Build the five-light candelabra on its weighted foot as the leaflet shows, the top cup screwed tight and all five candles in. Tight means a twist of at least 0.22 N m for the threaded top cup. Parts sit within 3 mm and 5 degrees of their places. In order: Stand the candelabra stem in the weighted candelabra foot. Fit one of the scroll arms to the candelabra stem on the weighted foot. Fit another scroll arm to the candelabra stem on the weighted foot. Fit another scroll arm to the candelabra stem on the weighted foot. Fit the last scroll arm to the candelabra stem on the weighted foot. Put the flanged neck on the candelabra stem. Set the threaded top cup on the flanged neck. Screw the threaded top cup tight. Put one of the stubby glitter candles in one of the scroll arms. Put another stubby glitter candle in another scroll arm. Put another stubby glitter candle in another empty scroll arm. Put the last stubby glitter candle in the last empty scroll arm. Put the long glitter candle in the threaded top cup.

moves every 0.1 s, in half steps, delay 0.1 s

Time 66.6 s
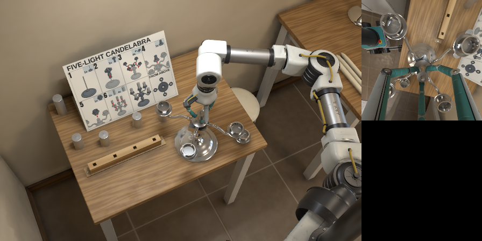C560 R534833445499600501480499598026t500482699i518511699m483510699e624764449

hold
hold
hold
hold
hold
hold
hold
hold
hold
hold
Rt500512497i482490493m518490493
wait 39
R500498498t500507498i489494496m511494496
Rt500501500i498499500m502499500
Rt500499500i501500500m499500500
R500494498t500499500i501501500m499501500
R500478496t500498500i501501500m498501500
R500454496t500498500i502501500m498501500
R508424497500506500500t500492500i506503500m494503500
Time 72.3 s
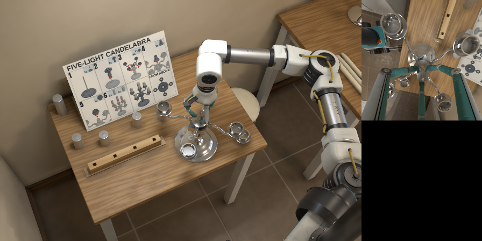C560 R534832445499600501480499598030t500480699i520512699m482511699e624764449

R520404498500518500500t500487500i511506500m489506500e516462498
R544402501500542500500t500485500i512507500m487507500e540462498
R569412503500564500500t500490500i507504500e558464496
R587440507498582498500i503502500
R595464508498590498500
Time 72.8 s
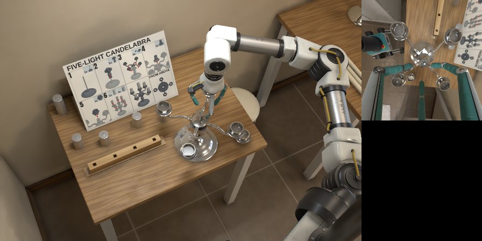C560 R542814446499600502506498600062t500462699i533519699m467519699e632756449

R597486508498592500500
R599496508498592500500
R599510506498592500500
R597526506498592498500
R591556507498588498500
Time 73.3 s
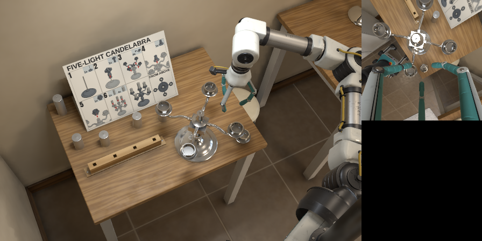C560 R563812449499600501568500574063t500462699i533519699m467519699e653758445

R583586507500582498500
R571614505500568498500e579528470
R557630502500552498500
R538638500500536500500
R526644499500526500500
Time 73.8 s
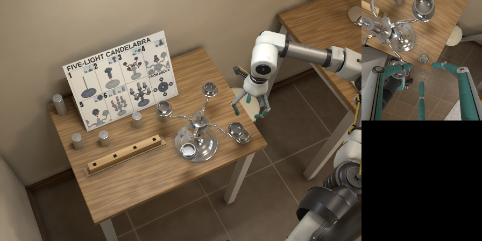C560 R579833451500600500595500530063t500462699i533519699m467519699e668764440

R518642498500516500500
R512632499500510500500
R506610497
R502582498
R502548496
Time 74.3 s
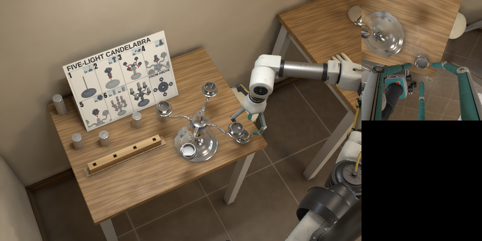C560 R582859451501600499598500520063t500462699i533519699m467519699e668769440

hold
hold
hold
R500518498
R498540498
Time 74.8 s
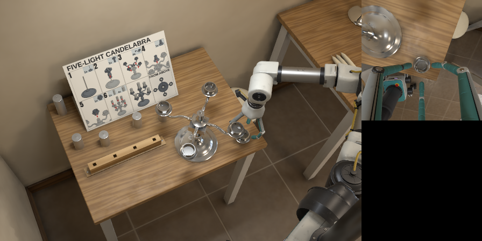C560 R582866451500600500598500520064t500462699i533519699m467519699e668771440

R498556498
R498554498e486508505
R500536498
hold
R502504496
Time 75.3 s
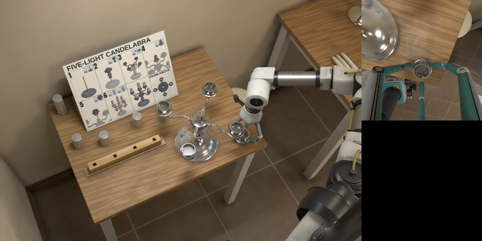C560 R582876451500600500598500520063t500462699i533519699m467519699e665773441

hold
hold
hold
Rt500505500i495497500m505497500
Rt500511500i490494500m510494500
Rt500512500i490494500m510494500
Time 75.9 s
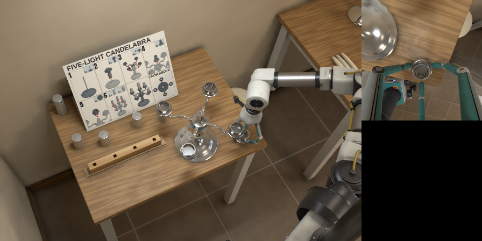C560 R582876451500600500598500520062t500463699i532519699m468519699e665773441

Rt500512500i490494500m511494500
Rt500501499i497498499m502499499
Rt500505498i492494497m506497498
R500498498t500506497i490493496m507496497
Rt500508498i490492497m509495497
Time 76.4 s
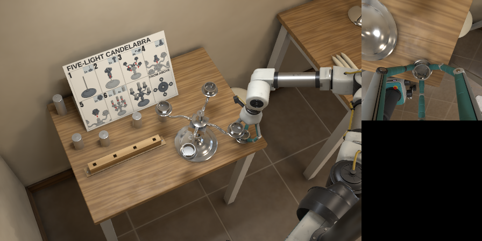C560 R582876451500600500598500520043t500471699i524515699m477513699e665773441

R500482498t500509498i489492497m510495497
R500460498t500510498i487491496m511494497
R500426498
R500392496i487490496
R498370496
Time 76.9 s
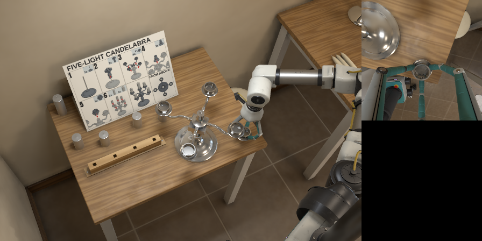C560 R582869451500600500598500520042t500472699i524515699m478513699e666772440

R498358496500498500500
R494356497500490500500
R485356495500478500500
R473360493500460498500
R461366492500442498500
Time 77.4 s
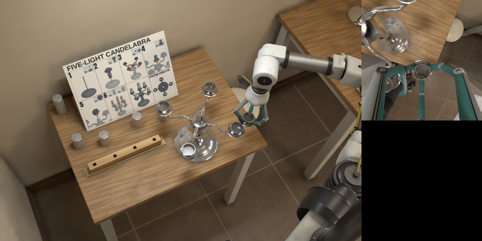C560 R581840451499600500596501528042t500472699i524515699m478513699e670766439

R451378491500426498500e452468523
R445394492500416500500e446468522
R443414490500410500500e442470522
R440430488500408500500i488489496e440478520
R439444490500406500500e442482518
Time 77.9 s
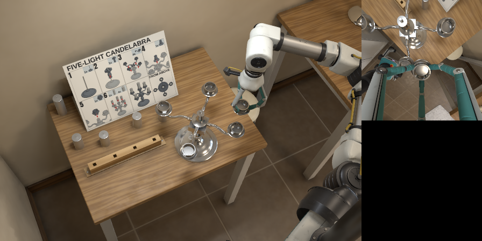C560 R570817449500600500566500575042t500472699i524515699m478513699e659760444

R439454490500406500500e437486517
R439462490500406500500e443486514
R439466490502406500500
R439470490502406500500
R439470490500406500500
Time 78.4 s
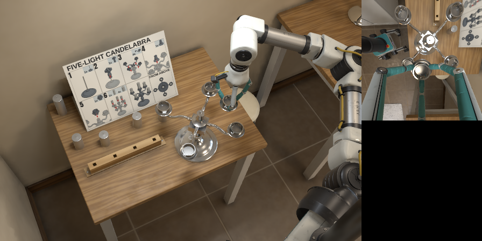C560 R557808448500600500503500600042t500472699i525514699m478513699e645756447

R439472490500406500500
R440472488500406500500
R440472488500406502500e444484502
R438470488500406502500
R441482490500408502500m509494498
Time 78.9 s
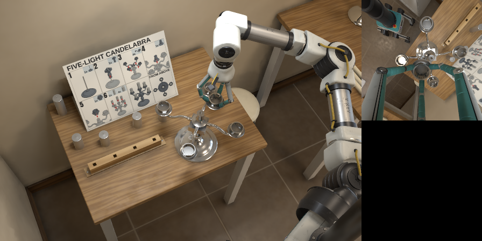C560 R543802446500600500433500574042t500472699i525514699m478513699e628752448

R445508490502414500500
R457532492502432500500
R473548495502458500500
R489544495500480502500
R498528496
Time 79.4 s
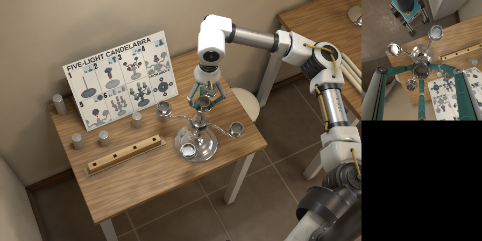C560 R534808445500600500407500538042t500472699i525514699m478512699e621755449

hold
R502500496500500500500
hold
hold
R498508502
R496518504
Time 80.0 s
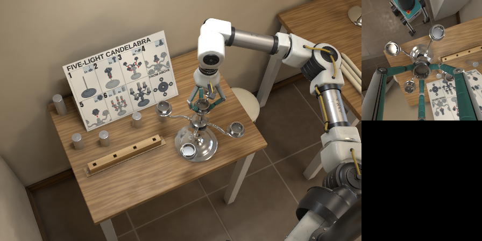C560 R534810445500600500407500537042t500472699i525514699m478512699e621756449

R496526504
R498524500
R500516498
hold
hold
